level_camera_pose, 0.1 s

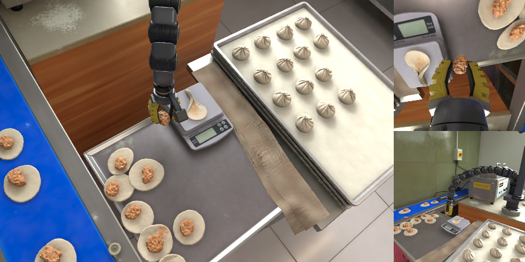R 12 689 399, 6 98 -17, -95 1 -31, 27. Camera 761, 12 88 46, 99 -13 0
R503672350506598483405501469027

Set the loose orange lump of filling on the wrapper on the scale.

R512672355507598484407501464025
